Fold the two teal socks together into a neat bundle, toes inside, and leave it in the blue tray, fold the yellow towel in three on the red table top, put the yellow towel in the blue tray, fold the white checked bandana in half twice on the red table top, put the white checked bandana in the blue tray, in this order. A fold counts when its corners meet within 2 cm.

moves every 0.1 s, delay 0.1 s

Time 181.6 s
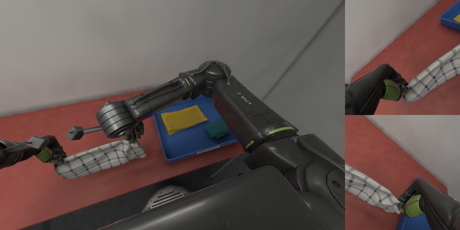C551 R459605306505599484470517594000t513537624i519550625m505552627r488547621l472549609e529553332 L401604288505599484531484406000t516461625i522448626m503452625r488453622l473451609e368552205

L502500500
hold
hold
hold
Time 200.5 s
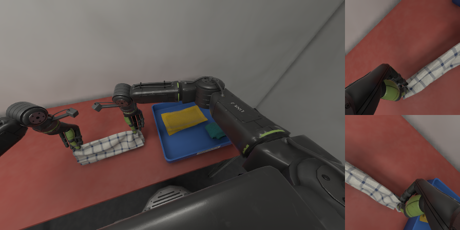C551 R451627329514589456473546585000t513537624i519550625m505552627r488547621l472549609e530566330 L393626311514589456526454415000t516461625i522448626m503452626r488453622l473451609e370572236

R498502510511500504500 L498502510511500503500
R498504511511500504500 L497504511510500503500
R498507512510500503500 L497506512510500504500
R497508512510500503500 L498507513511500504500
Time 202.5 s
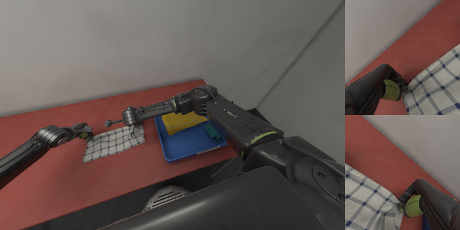C551 R445643347499600502469498595000t513537624i519550625m505552627r488547621l472549609e529572328 L388642329500600501530501405000t516461625i522448626m503452625r488453622l473451609e372579231

R507476482504500501500 L507476482505500502500
R507478481504500501500 L507476482505500502500
R507478481505500502500 L507477481505500501500
R508479480505500502500e500491502 L508479480504500501500
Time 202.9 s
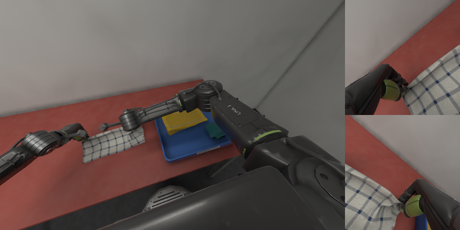C551 R448633340497600509470491595000t513537624i519550625m505552627r488547621l472549609e531569330 L390632322497600509531510405000t516461625i522448626m503452625r488453622l473451609e369573222

R508480479505500501500e499490502 L508480480504500502500
R507482480504500501500e498492501 L507482481504500502500
R506486484503500501500 L506485484503500501500
R504492491 L504491491502500500500
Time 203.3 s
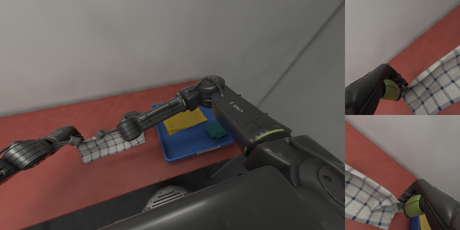C551 R450625332494599516470483594000t513537624i519550625m505552627r488547621l472549609e531566331 L392624314495599516531517406000t516461625i522448626m503452625r488453622l473451609e368566214

R502497497
L501499500
hold
hold
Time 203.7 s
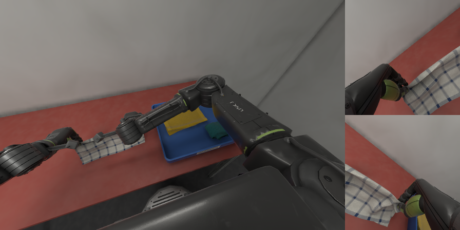C551 R451624331494598516470483594000t513537624i519550625m505552627r488547621l472549609e531566330 L393623313495598517531518406000t516461625i522448626m503452625r488453622l473451609e368566214

hold
R499504505 L499504506
R497510512 L497509514
R496513515 L496512518500501500500
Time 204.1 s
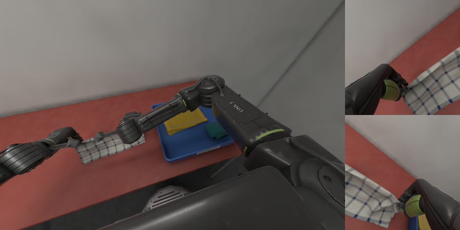C551 R450626334494598516470483594000t513537624i519550625m505552627r488547621l472549609e531567331 L392625316495598517531517406000t516461625i522448626m503452625r488453622l473451609e368568216

R496513515 L495513518
R497514515500500500500 L495513517499500501500
R497514516499500499500 L496513516499500501500
R496514516e496504498 L496514516499500500500
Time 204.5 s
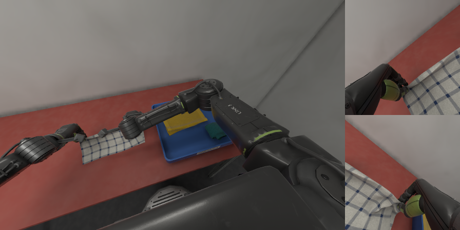C551 R448633341496599515470484594000t513537624i519550625m505552627r488547621l472549609e530570329 L390631323495599515530516406000t516461625i522448626m503452625r488453622l473451609e369574222

R496514515498500500500e495503498 L496514515498500499500
R496515515496500499500 L496515514496500499500
R496516516495500499500 L496516514495500499500
R496515515494500499500 L497516512494500498500
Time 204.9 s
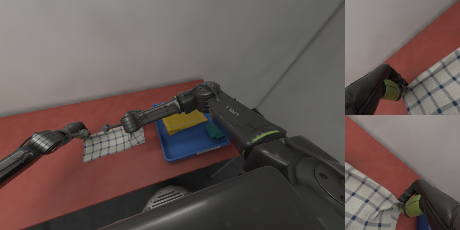C551 R445640348497599510470490595000t513537624i519550625m505552627r488547621l472549609e529572328 L387639330497599510530510405000t516461625i522448626m503452625r488453622l473451609e372579230

R497514514494500498500 L498514511494500498500
R498511510494500498500 L498512508494500498500
R498508507494500499500 L499509505494500498500
R499504504 L500504502
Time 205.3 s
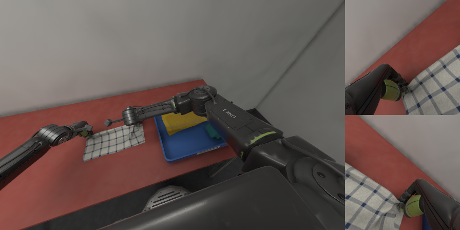C551 R444646352500600500470500595000t513537624i519550625m505552627r488547621l472549609e526574327 L386645334500600500530500405000t516461625i522448626m503452625r488453622l473451609e374582236

hold
L501499499
hold
hold
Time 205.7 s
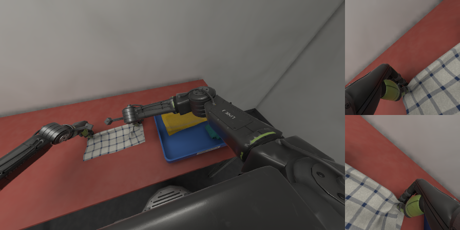C551 R444646352500600499470501595000t513537624i519550625m505552627r488547621l472549609e526574327 L386645334500600499530499405000t516461625i522448626m503452625r488453622l473451609e374582237

hold
hold
R502499500
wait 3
R501499501t503518493i501490496m500494496r499503501l499502501 L501499501t501482493i498510496m501503498r500497500l499498501
R500499502t502502498i502506500m499508499r499510501l497511502 L500498502t500499498i499495500m500489501r499488501l497488502
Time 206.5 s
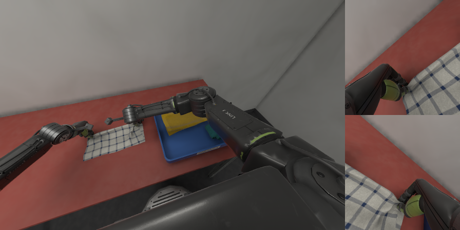C551 R444646353500600499470501595000t513537624i519550626m505552627r488547621l472549609e526574327 L386645334500600499530499405000t516461625i522448626m503452626r488453622l473451609e374582237

R500499502t502484500i502521501m499519500r499527501l498523501 L500498502t499518500i499479500m500475501r498470502l498474501
R500499502t501477501i500525500m500522500r500529501l501525500 L500498502t499525500i499475499m500473500r499469501l500476500
R500498502t500478501m500515499r501519499 L501498503t499525501i499479499m501481499r501480499l501483499
R500498502i500512499m500511499r501509499l501510499 L501498503t500512500i500489499m501490499r502493498l502491499
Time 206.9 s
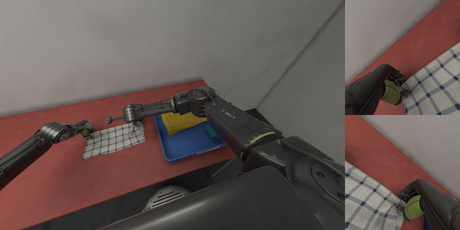C551 R443647354500600499470501595035t515521624i521571626m504571626r487575623l471574611e525574326 L386645335500600499530499405036t515479624i521427626m503427626r486423624l471426611e374583238

R500498503t500496500l501506499 L500498502i500496500l502494499
R500498503l501504499 L500498502r500500499l501496499
R500498502 L500499502
R500498502 L500499502
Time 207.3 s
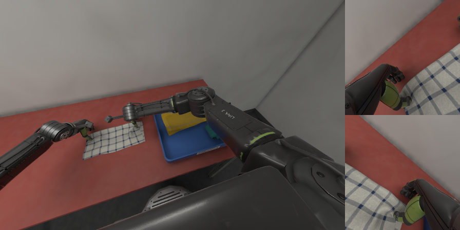C551 R443646355500600499470501595050t515514624i521579625m504579625r487579622l472581610e525574326 L385645337500600499530499405050t515486624i521420626m504421625r488420622l472418609e375583239

R500498502500500500500 L500498503
R500496502500499500500 L500496503
R501488500500494500500e503490504 L501487501500505501500
R502479497501489500500 L503478500500511501500
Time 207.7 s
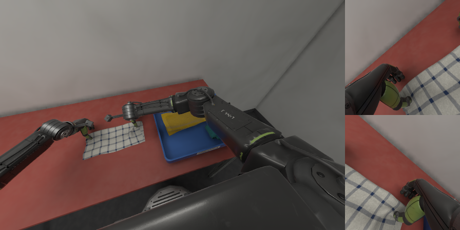C551 R442645356500600499468501595050t515514624i521580625m504579625r487579622l472582609e525572327 L385644338500600499529499404050t515486624i521420626m504421625r487420622l472418609e374582240

R501476491501485500500 L505477499500514500500
R500480485500482500500 L507480499500517500500
R500487480500481500500 L508487499500519500500
R500492477500481501500 L510493500500519499500e498493503
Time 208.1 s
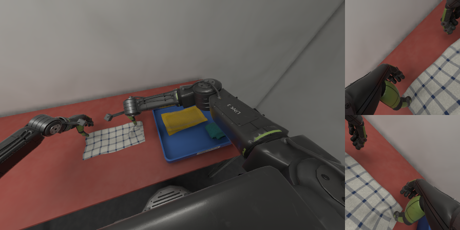C551 R442637352501600500446500584050t515514624i521580625m504579625r487579622l472582609e531567330 L387635338499600500506500400050t515486624i521420626m504421625r487420622l472418609e372577239

R500495474500482500500 L511496500500518499500
R499496474500482500500e505495502 L510495501500518500500
R499496474500481500500e504494502 L511495500500519500500
R500496474500481500500e504494502 L511496500500519500500
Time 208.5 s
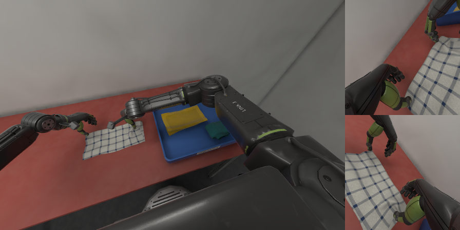C551 R441635341501600501425500566050t515514624i521580625m504579625r487579622l472582609e535565331 L391634338500600500478500402050t515486624i521420626m504421625r487420622l472418609e372576241

R500496474499482500500e504494502 L511496500500519500500
R499496475499482500500e502495501 L511495500500519500500
R498497477500481500500e498496500 L511496500500519500500
R496497478500481501500e496494500 L512497502500519500500
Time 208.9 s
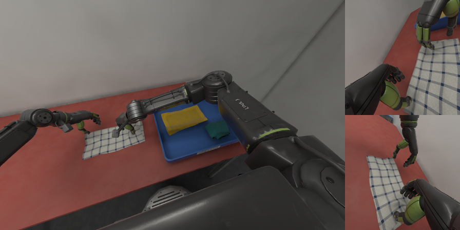C551 R440634330501600500409501542050t515514624i521580625m504579625r487579622l472582609e536562332 L395632339500600500451500413050t515486624i521420626m504421625r487420622l472418609e373576244

R492499482500482501500 L514500503500518500500
R489500486500482500500 L517501503500518500500
R486501490500482500500 L518501504500519500500
R483502492500481500500 L519502505500519500500
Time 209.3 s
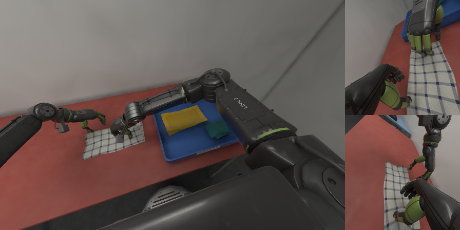C551 R436634323501600500401501515050t515514624i521580625m504579625r487579622l472582609e531560331 L401633340500600500429500430050t515486624i521420626m504421625r487420622l472418609e377578251

R483503493500481500500 L519503506500519500500
R483503494500482500500 L520503506500518500500
R484503494500483501500 L519502505500517500500
R486502494501484501500 L517502504499516501500
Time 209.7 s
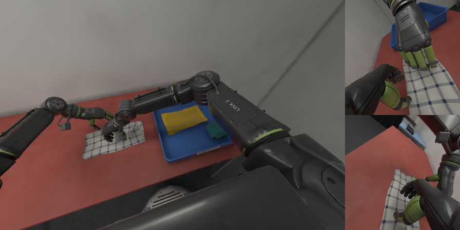C551 R428636320501600500401501487050t515514624i521580625m504579625r487579622l472582609e523565328 L410635343500600500412500453050t515486624i521420626m504421625r487420622l472418609e382581260

R489502495501487500500 L514501503500513501500
R492501496500490500500 L511500502500509500500
hold
R500499499 L502499499500501500500
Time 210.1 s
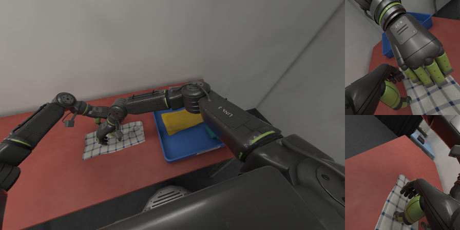C551 R423637318501600499405501469050t515514624i521580625m504579625r487579622l472582609e518569325 L415636344500600500405500469050t515486624i521420626m504421625r487420622l472418609e386581265

L501499499
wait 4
R502498499
hold
R501498499
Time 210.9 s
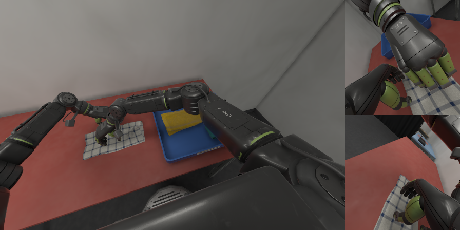C551 R423637318501600500405500469050t515514624i521580625m504579625r487579622l472582609e518569325 L415636344500600500405500469050t515486624i521420626m504421625r487420622l472418609e386581265

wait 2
R500503499t500506500i500495500m500495500r500495500l500496500e499509497 L500503500t500494500i500505500m500505500r500505500l500505500
R500507499e498515495 L499507501
R500509499t500506500i500495500m500495500r500495500l500496500e497514495 L500508501i500506500m500505500r500505500l500505500
R499507500501500501500i500498500m500499500l500497500e497512495 L500507501t500497500i500502500m500501500r500503500l500503500
